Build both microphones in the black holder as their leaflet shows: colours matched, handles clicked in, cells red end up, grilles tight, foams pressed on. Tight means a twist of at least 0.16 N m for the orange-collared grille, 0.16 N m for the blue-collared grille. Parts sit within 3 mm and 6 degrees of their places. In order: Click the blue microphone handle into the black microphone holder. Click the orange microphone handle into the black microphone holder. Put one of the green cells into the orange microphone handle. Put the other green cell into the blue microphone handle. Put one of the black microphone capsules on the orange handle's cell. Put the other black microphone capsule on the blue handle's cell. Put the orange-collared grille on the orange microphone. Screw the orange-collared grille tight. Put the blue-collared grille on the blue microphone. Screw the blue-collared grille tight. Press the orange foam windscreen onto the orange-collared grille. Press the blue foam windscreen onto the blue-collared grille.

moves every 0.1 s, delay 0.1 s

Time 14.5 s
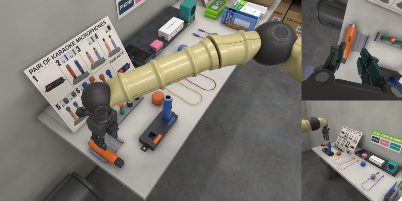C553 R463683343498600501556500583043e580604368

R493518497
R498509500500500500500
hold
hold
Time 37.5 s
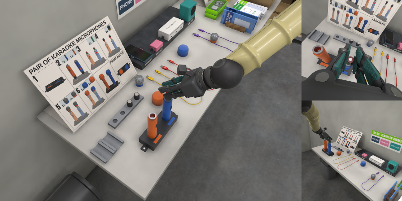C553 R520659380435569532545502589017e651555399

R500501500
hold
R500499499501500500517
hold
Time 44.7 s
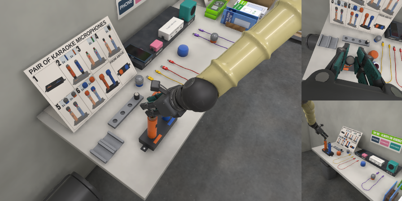C553 R505658361450577540563500578023e624548380

R500506500
hold
hold
R500500500500500500514
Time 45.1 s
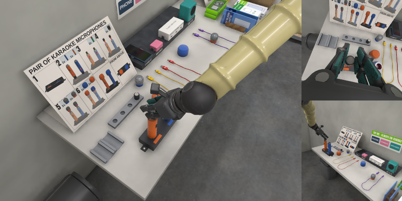C553 R505660361450577540563500578023e624548380

R500499500
hold
hold
hold
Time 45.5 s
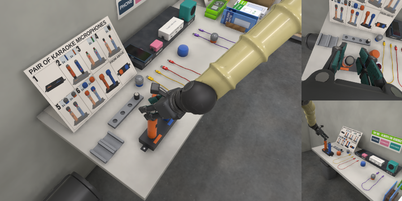C553 R505659361450577540563500578038e624548380

hold
hold
R500489500
R499480503
R495482516500497501500
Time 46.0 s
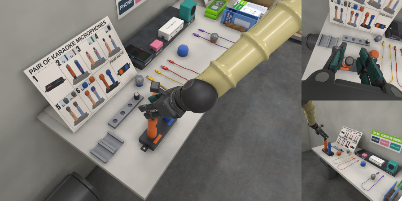C553 R505656361450577541563500578038e625548380

R490493530501495501500
R487509541501494501500
R486521543501493501500
R486526542501493502500
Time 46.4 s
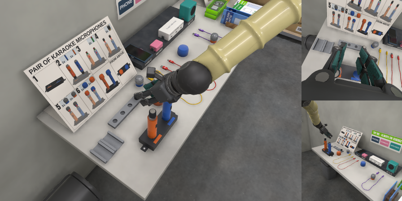C553 R500656374446576537557500582038e629550385

R487528540501493502500
R487531540501493502500
R487532539501493502500
R487532538501493502500
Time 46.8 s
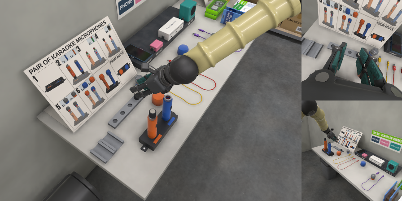C553 R493671394441574532547500588038e628565395

R488531538501493502500
R489528533501494502500
R492525527501495502500
R495521516
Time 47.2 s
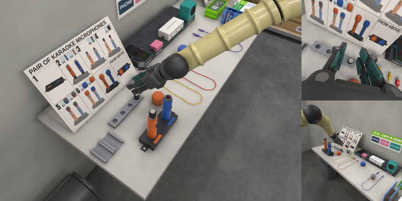C553 R489682407437573527539500592038e627574399

R498516507
R499509501
hold
R500500500
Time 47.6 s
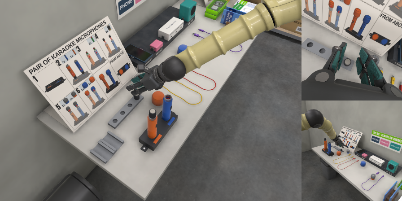C553 R488688410436572527538500592038e625581402

hold
R500501500500499500500
R500507499
R500513498
R500517498
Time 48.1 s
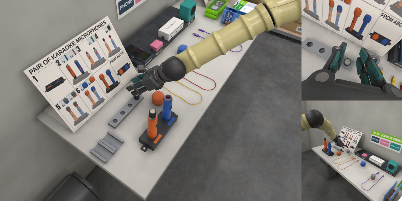C553 R488690410436572526537500593038e625583402

R499517499
R500514500
R500510500
R500505499
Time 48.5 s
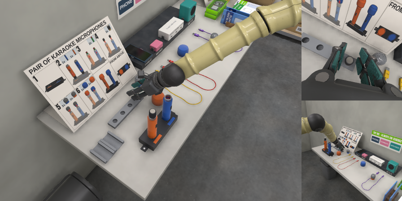C553 R488696410436572526537500593038e624588404

hold
hold
R500500500500500501462
R500500500
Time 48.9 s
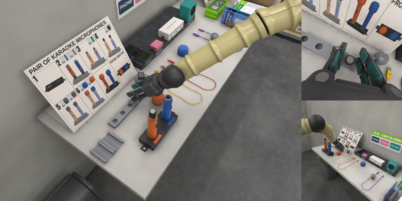C553 R488697409436572526537500593038e624588404

hold
hold
hold
hold
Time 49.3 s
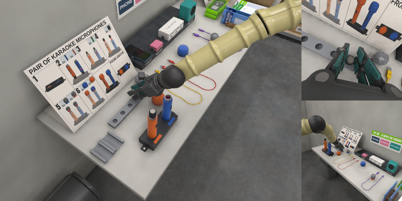C553 R488697409435571526537500593023e625589404

hold
R500489499e499487495
R501477498e501477492
R505466493e507470492
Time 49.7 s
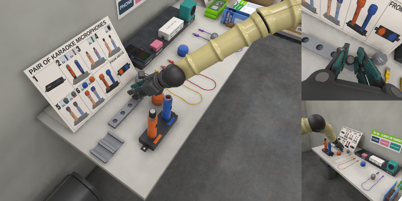C553 R488693409435571526537501593023e625585403

R510461487e513467493
R514458483500500499500e517464493
R516457479e519464492
R518457476e520464491
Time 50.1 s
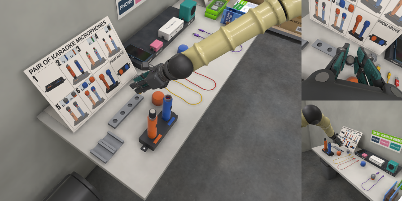C553 R493677404435571526537500593023e630574401

R519459475
R522463472
R524469469
R524477470500501500500
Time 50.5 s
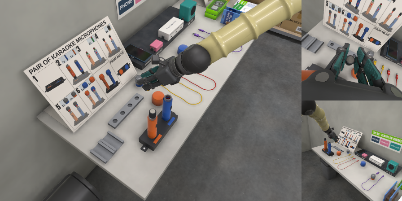C553 R503659391435571526537500593023e642557397

R521484472
R516490478
R511494485
R506497492
